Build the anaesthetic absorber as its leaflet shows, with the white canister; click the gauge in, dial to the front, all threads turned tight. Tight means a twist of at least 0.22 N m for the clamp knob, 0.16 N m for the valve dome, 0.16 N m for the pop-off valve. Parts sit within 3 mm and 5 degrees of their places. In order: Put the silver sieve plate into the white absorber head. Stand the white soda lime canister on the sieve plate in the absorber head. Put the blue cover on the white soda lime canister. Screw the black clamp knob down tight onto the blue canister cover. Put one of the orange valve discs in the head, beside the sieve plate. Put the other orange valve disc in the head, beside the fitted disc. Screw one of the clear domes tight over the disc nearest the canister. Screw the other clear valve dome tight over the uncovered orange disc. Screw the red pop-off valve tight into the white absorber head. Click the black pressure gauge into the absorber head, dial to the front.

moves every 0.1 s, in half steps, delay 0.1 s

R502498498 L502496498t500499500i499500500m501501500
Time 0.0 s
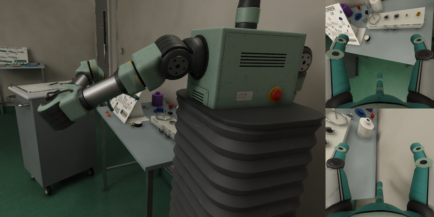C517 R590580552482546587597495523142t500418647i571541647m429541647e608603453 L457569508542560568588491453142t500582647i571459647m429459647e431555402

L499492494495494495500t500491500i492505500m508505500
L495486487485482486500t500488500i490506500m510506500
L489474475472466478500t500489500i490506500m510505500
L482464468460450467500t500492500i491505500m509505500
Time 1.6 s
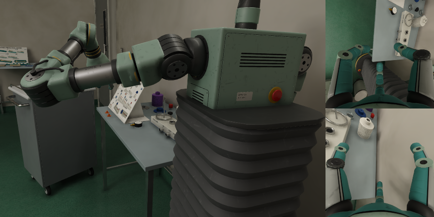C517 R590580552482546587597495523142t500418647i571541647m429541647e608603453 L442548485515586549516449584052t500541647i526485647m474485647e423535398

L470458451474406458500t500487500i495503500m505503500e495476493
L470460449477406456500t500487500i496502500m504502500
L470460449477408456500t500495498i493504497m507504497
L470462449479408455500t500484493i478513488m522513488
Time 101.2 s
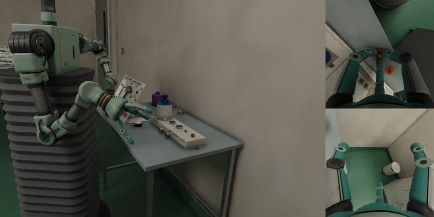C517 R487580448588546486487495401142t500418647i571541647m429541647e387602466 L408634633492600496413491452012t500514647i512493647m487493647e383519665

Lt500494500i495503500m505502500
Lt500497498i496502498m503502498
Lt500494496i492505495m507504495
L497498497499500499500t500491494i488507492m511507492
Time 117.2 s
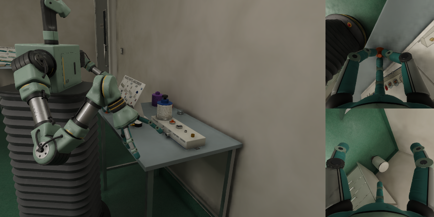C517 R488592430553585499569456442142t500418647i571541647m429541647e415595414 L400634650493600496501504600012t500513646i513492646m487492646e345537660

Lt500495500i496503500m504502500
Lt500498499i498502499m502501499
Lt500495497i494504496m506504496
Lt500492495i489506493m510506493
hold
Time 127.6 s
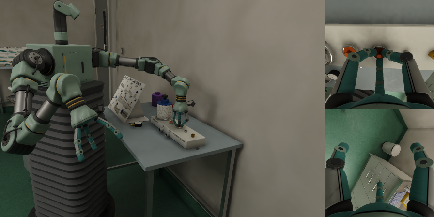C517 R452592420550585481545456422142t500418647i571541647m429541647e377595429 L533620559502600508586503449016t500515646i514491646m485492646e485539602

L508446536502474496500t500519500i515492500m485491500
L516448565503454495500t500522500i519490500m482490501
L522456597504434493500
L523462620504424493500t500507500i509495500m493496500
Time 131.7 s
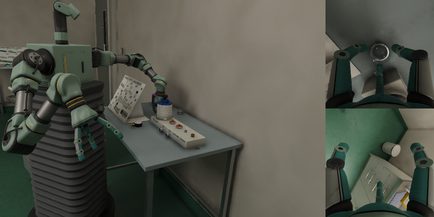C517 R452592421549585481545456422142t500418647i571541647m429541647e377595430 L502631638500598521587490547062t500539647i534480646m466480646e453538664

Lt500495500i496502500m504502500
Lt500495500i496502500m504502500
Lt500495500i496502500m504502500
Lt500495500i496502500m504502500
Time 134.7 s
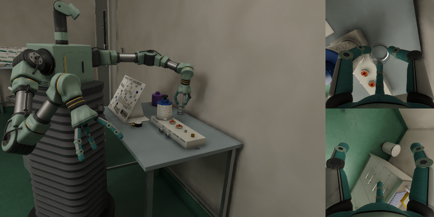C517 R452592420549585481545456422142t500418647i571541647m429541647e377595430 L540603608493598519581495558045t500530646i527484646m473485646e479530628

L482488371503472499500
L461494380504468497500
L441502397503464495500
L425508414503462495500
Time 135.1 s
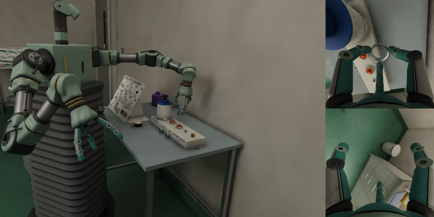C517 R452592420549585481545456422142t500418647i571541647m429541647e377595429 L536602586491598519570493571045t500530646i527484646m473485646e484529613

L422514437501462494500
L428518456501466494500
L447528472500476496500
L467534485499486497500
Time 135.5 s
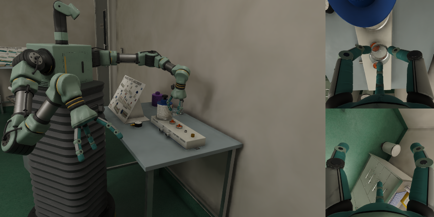C517 R452592420550585481545456422142t500418647i571541647m429541647e377595429 L525605577490598519555490583045t500530646i527484646m473485646e483531616

L482528495
L492516498500496500500
hold
hold
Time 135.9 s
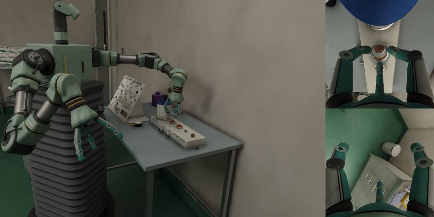C517 R452592420549585481545456422142t500418647i571541647m429541647e377595430 L523609576490598518552489585045t500530646i527484646m473485646e483534616

hold
L497496501
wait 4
L496496503
Li488509495
hold
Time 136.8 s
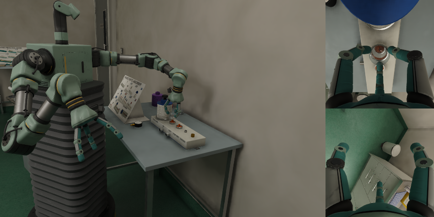C517 R452592420550585481545456422142t500418647i571541647m429541647e377595429 L523609576490598518552489585045t500530646i527484646m473485646e483534616

hold
L497498501
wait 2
L497510501
L499520502498500499500
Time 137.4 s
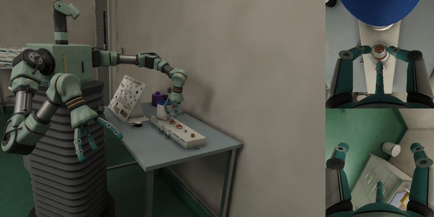C517 R452592420550585481545456422142t500418647i571541647m429541647e377595429 L523609576490598518552489585045t500530646i527485646m474485646e483534616

L499530502497500501500
L499530502
L499526502497500501500
L497522501
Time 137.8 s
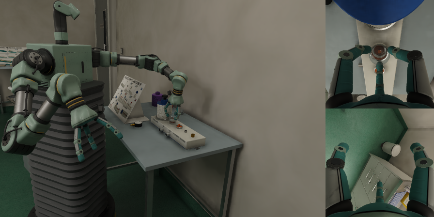C517 R452592420549585481545456422142t500418647i571541647m429541647e377595429 L523615576490598517552491585045t500530646i527485646m474485646e483537616

L497516501
L497514501
hold
L497504501
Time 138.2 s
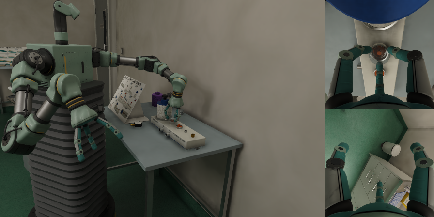C517 R452592420550585481545456422142t500418647i571541647m429541647e377595429 L523617576490598517552491585045t500530646i527485646m474485646e483539616

hold
hold
L497498501496544507500
L497500501491586513500
L497500501487620520500
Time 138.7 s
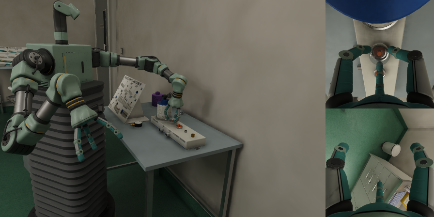C517 R452592420550585481545456422142t500418647i571541647m429541647e377595430 L523618576490598517561493579044t500530646i527485646m474485646e483538616

L499498502486634522500
L497498501487638525500
L496498503487640525500
L496498503486640527500
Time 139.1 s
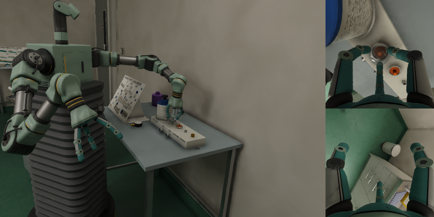C517 R452592420550585481545456422142t500418647i571541647m429541647e377595430 L523618576491598517596504529044t500528646i527483647m473485646e483537615

L496498503486640527500
L496498503486640527500
L496500503486640527500
L496500503486642527500t500492498i488512494m515507494
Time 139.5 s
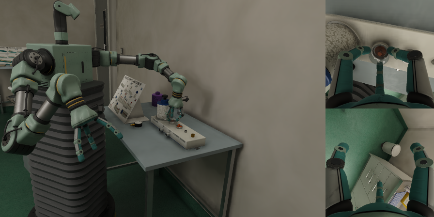C517 R452592420550585481545456422142t500418647i571541647m429541647e377595429 L524618576491598517587516453044t500528645i526482647m473485647e483534615

L495500504487642525500
L497500505489640526500
L497500505489640526500
L498502504489640526500
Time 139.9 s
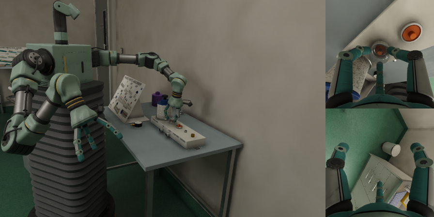C517 R452592420550585481545456422142t500418647i571541647m429541647e377595430 L523617576491598516517517403044t500528645i526483646m473485647e483532614

L500502504489640526500i490511496m516506494
L500502504489640526500
L500502504489642526500
L498502504489642526500
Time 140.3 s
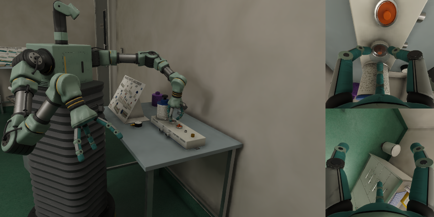C517 R452592420550585481545456422142t500418647i571541647m429541647e377595430 L523617576491598516451510413044t500530646i525484645m472485647e484531613

L498502504489642526500i492509498m516505494
L498502504489640526500
L498502504489634526500
L498502504493598519500
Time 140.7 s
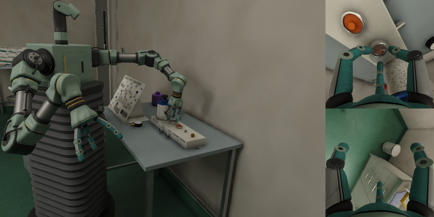C517 R452592420550585481545456422142t500418647i571541647m429541647e377595430 L523617576491598516404496472044t500531647i525486644m473486646e484529613

L496502503496556512500t500487496m514504495
hold
hold
hold
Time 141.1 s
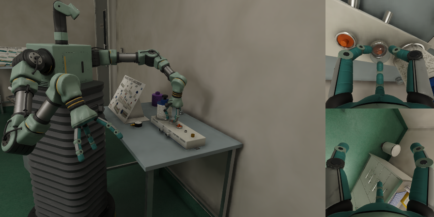C517 R452592420550585481545456422142t500418647i571541647m429541647e377595430 L523617576491598516402489515044t500532647i526487645m474486646e484529612

hold
Lt500493498i495503499m506502498
L496500503t500500499i499500500m501500500
L496500503502496501500t500502500i501499500m499499500
L496500503503488499500t500503500i502499500m498499500
L497500501505450494500t500503500i503499500m497498500
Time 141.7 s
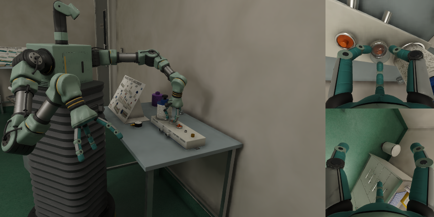C517 R452592420550585481545456422142t500418647i571541647m429541647e377595430 L523617576491598516402488516047t500533647i528486645m473485646e484528612

L497498501509410487500t500503500i503499500
L497498501513378480500i502499500m498499500
L497496501515362476500t500502500i501499501m498499500
L499496502515356476500t500501499i500498501
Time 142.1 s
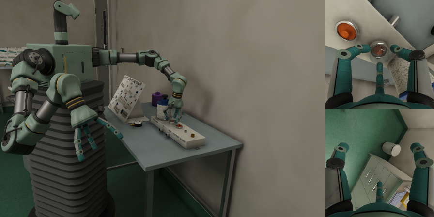C517 R452592420550585481545456422142t500418647i571541647m429541647e377595429 L523618576490598517405496468054t500537647i531485645m470483646e484530612

L499496502516354474500t500500499
L497498501514354473500i500498501m499499501
L497498501516354474500t500499500
L497498501516354474500
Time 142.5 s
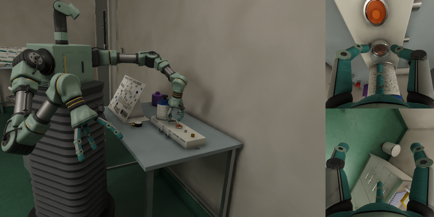C517 R452592420549585481545456422142t500418647i571541647m429541647e377595429 L523618576490598517458511410056t500537646i531483646m469482646e484531613

L497496501515354476500
L497498501514354473500
L497498501514354473500
L497498501516356474500
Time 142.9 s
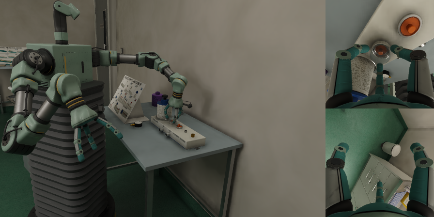C517 R452592420550585481545456422142t500418647i571541647m429541647e377595429 L523618576490598517537519409056t500536647i531482646m468482647e484533614

L497498501515356476500
L497496501515354476500
L497496501514354473500
L497498501516354474500
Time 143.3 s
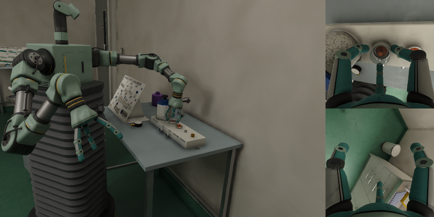C517 R452592420550585481545456422142t500418647i571541647m429541647e377595429 L523618576490598517592516465056t500536647i531482646m468482647e483535615

L497498501516354474500
L497498501516354474500
L497498501515354476500
L497498501513354475500
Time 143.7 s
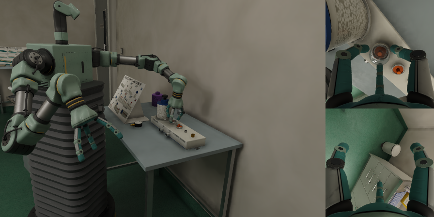C517 R452592420550585481545456422142t500418647i571541647m429541647e377595429 L523618576490598517594504534056t500536647i531482646m468482647e483537615

L499496502513354475500
L499496502516354474500
L497498501515362476500t500496500i497502500m504502500
L497498501511400483500t500495500i496502500m505503500
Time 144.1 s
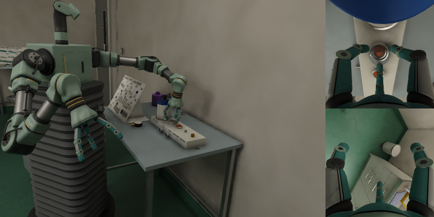C517 R452592420550585481545456422142t500418647i571541647m429541647e377595429 L523618576490598517531487594056t500536647i531482646m469482647e483540616

Lt500495500i496502500m505503500
Lt500495500i496502500m505503500
L497496501501496498500t500495500i500499500m501501499
L497496501500502500500t500498499i497501499m503502498
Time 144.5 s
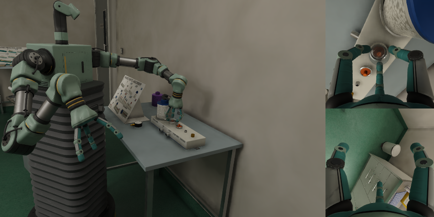C517 R452592420550585481545456422142t500418647i571541647m429541647e377595429 L523618576490598517497483598047t500531647i528484647m473484647e482541616

L497496501499510502500t500495498i491504498m509506497
L498498499495542506500t500491497i486508495m514509495
L498496499491578513500t500490496i485508494m516509494
L497496501488610519500i486508495
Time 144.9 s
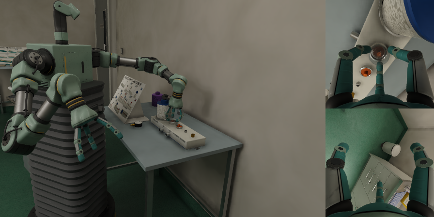C517 R452592420549585481545456422142t500418647i571541647m429541647e377595430 L523618576490598517509484598045t500530646i527484646m473486646e483540616

L497496501487626520500m515507495
L497496501486634522500
L497496501487636525500i486509494
L497496501487638525500
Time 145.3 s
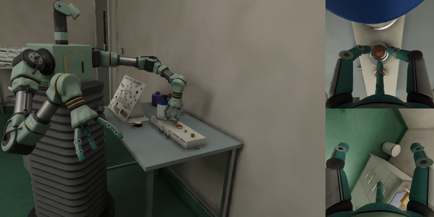C517 R452592420549585481545456422142t500418647i571541647m429541647e377595429 L523618576491598516563493577044t500529645i527484647m473485646e483539616

L497498501487638525500
L497498501487638525500t500493498m516507494
L495498502487638525500
L495496502487638525500i486511493m518507493
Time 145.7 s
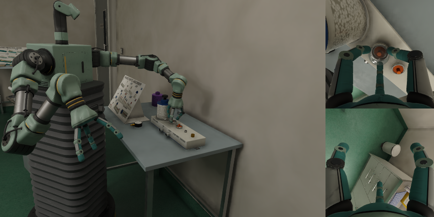C517 R452592420550585481545456422142t500418647i571541647m429541647e377595429 L524618576491598517599507513044t500528645i527483647m473485647e483536615

L496496503487638525500
L496496503487638525500
L496496503489638526500t500493499m518505493
L497496505489638526500
